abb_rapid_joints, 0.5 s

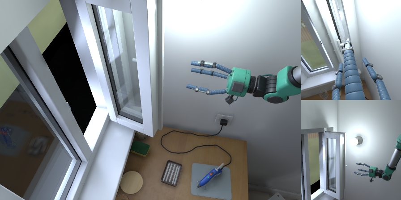R joints -7 6 38 113 -36 -71 -17, 741 252 1332, 76 65 1, 56 -66 50, 87. Torso joints 291. Camera 286 703 1965, 54 -31 -78, -53 -84 -3
MoveAbsJ [-7.0,5.5,38.2,113.2,-35.7,-71.3,-17.1], vmax, fine, tool0;
g_MoveTo 87.2;
Set_torso [290.9];

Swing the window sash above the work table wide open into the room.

MoveAbsJ [-5.9,3.6,39.1,115.8,-36.9,-73.2,-17.4], vmax, fine, tool0;
g_MoveTo 110.1;
